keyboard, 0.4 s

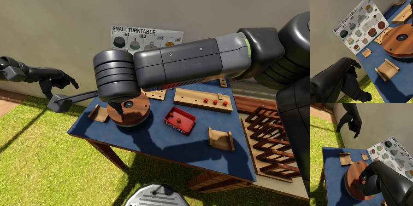R -126 312 241, 0 100 0, -48 0 88, 2, tips 15 36 124, 16 61 125, 7 45 62, -10 43 56, -22 42 51. L -356 313 324, 0 100 0, -39 0 -92, 56, tips 15 2 124, 15 -95 125, 6 -44 74, -10 -40 66, -21 -39 60. Base. Head 6 40. Camera 466, -1 76 65, 100 1 0

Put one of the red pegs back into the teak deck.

R> f1 s1 x2 L> x1
